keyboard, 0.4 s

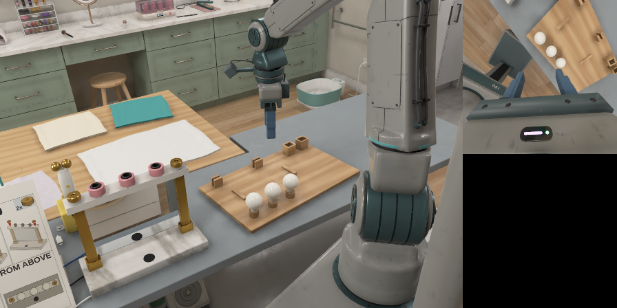R 68 469 901, 1 100 -1, 1 1 100, 60. Camera 759, -3 51 86, 100 5 0

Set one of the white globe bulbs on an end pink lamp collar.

> a34 f88 s1
